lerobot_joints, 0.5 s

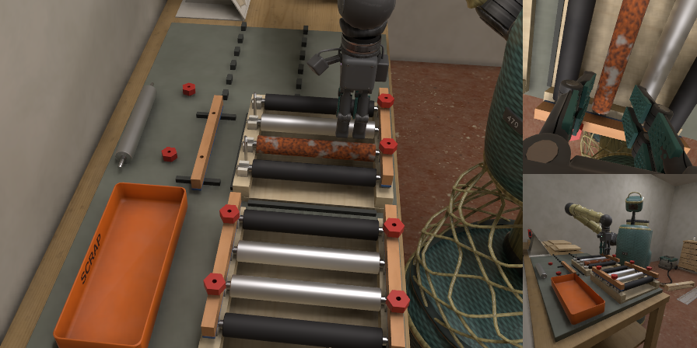R joints 130 37 69 125 -62 -76 -75, 536 -50 144, 0 0 -100, -44 -90 -1, 46. Torso joints 432. Base. Camera 977 692 814, -25 -68 -69, -94 34 0
{"j1.pos": 130.0, "j2.pos": 36.8, "j3.pos": 68.6, "j4.pos": 125.3, "j5.pos": -61.7, "j6.pos": -76.3, "j7.pos": -74.7, "grip.pos": 41, "t1.pos": 432.4, "forward.pos": 0.0, "left.pos": 0.0, "turn_left.pos": 0.0}

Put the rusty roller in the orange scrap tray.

{"j1.pos": 125.9, "j2.pos": 35.9, "j3.pos": 65.5, "j4.pos": 127.5, "j5.pos": -67.9, "j6.pos": -71.9, "j7.pos": -71.0, "grip.pos": 41, "t1.pos": 433.0, "forward.pos": 0.2, "left.pos": 0.0, "turn_left.pos": 0.0}
